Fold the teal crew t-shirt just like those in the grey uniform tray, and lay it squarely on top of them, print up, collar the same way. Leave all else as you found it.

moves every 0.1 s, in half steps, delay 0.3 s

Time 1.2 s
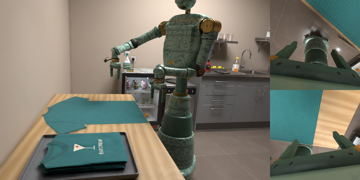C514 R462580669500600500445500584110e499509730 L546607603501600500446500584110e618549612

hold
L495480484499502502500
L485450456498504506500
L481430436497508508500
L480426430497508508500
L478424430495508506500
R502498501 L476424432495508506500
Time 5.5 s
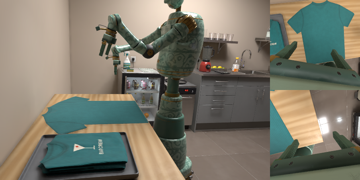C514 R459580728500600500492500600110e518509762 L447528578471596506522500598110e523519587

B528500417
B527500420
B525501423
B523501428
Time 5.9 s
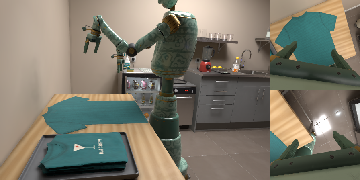C514 R468580756500600500516500599110e534509774 L420528614474596513545501589110e495519604

B521500433
B520500440
B518501447
B515501454
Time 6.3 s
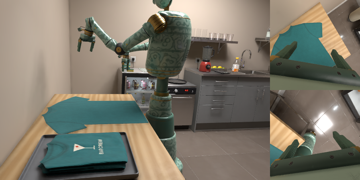C514 R481580778500600500537500593110e551509782 L403528650477596518563501577110e475519625

L501500496501500498500 B512500462
B509500471
B506500481
B504501490
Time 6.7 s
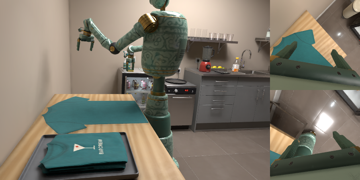C514 R493581792500600500551500586110e563509785 L397528676480596521574500567110e463519642

L501498498
hold
hold
hold
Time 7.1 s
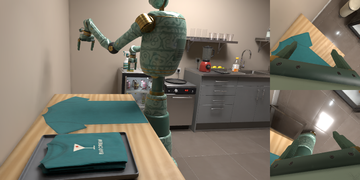C514 R498580796500600500555501584110e568509786 L396528685482596522577500563110e460518649

hold
hold
hold
hold
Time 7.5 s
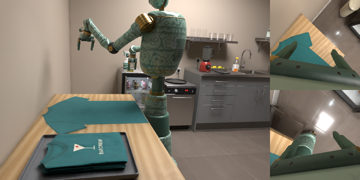C514 R498580795500600500555500584110e568509785 L396528685482596523577500563110e460518649

hold
R501496463500494497495 L494510498500490500495
R498494426499486494491 L486522495502482501491
R498492406499484494500 L483528492502478501500
R498492406499484494495 L483526492500478503495
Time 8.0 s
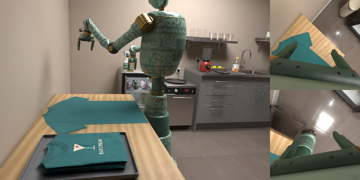C514 R498580795500600500555500584110e568509785 L396528685482596523577500563110e460518649

R499492409498484493500 L485524494500476503500
R500492410498482493496 L485526496502476501496
R500492410498482493500 L484528495502478501500
R499492409498484493495 L483526492502478501495
